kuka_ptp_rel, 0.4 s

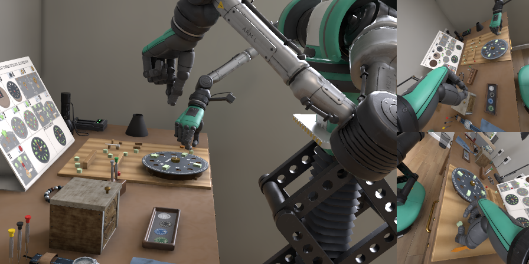R joints 29 86 -62 114 111 -33 -65, 336 -284 803, 0 1 -100, 38 93 1, 13, tips 17 27 106, 17 66 108, 6 44 74, -10 40 66, -21 39 59. L joints 26 58 -1 124 87 -89 -16, 402 233 1062, -1 0 -100, -57 82 0, 0, tips 14 -41 123, 18 -52 126, 6 -44 68, -10 -42 60, -21 -40 54. Torso joints 291. Base. Camera 386 1011 1206, -5 -97 -26, -99 3 10

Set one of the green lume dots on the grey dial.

R: PTP_REL {A1 -0.15, A2 -0.01, A3 -0.07, A4 -0.45, A5 0.70, A6 0.04, A7 -0.94}
L: PTP_REL {A1 0.02, A2 0.01, A3 -0.01, A4 0.08, A5 -0.01, A6 0.00, A7 0.08}
